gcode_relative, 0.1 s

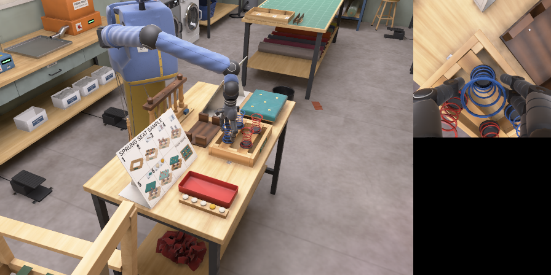R 927 183 971, 0 -1 -100, -100 8 0, 73, tips 0 -49 176, 15 47 178, -15 47 178. Base. Camera 2212 -520 1992, -74 33 -58, 41 91 0

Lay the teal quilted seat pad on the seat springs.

G91 G1 X0.0 Y0.0 Z0.0 A0.0 B0.0 C0.0 S77.4
